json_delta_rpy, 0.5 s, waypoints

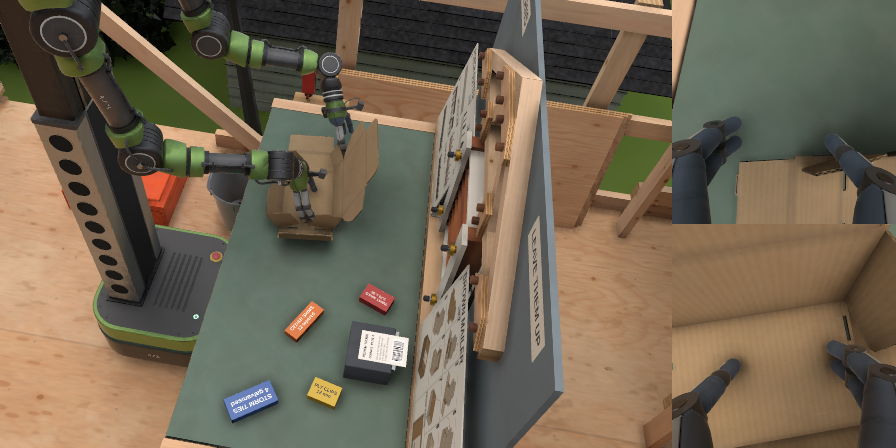R 537 -29 39, 36 -2 -93, 6 -100 4, 96, tips 0 -56 145, 12 54 147, -12 59 147. L 600 215 64, 34 -7 -94, 9 -99 11, 90, tips 0 54 146, 12 -53 147, -12 -54 146. Base. Camera 703 -1162 1472, -5 60 -80, 98 16 6

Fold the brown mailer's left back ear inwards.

{"right": {"position": {"x": -2.0, "y": -0.3, "z": -10.0}, "rotation": {"roll": 0.3, "pitch": 0.6, "yaw": -0.3}, "grip": 0.61, "thumb": {"thumb_x": 0.0, "thumb_y": 10.4, "thumb_z": 1.1}, "index": {"index_x": 0.0, "index_y": -7.2, "index_z": 0.0}, "middle": {"middle_x": 0.0, "middle_y": -7.5, "middle_z": 0.7}}, "left": {"position": {"x": 5.4, "y": -82.2, "z": -10.0}, "rotation": {"roll": 6.4, "pitch": -15.0, "yaw": -9.7}, "grip": 0.74, "thumb": {"thumb_x": 0.0, "thumb_y": 4.0, "thumb_z": -1.0}, "index": {"index_x": 0.0, "index_y": -0.3, "index_z": 0.0}, "middle": {"middle_x": 0.0, "middle_y": -0.8, "middle_z": 0.8}}, "base": {"forward": 0.0, "left": 0.0, "turn_left": 0.1}}
